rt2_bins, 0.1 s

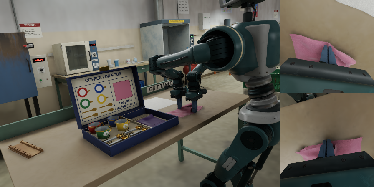R 322 1 18, -1 0 -100, 1 100 0, 2. L 434 3 20, -5 0 -100, 0 -100 0, 2. Base. Camera -370 1011 449, 74 -63 -24, -66 -74 -10

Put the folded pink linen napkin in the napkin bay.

0 128 128 130 128 128 128 255 128 128 130 128 128 128 253 128 128 128
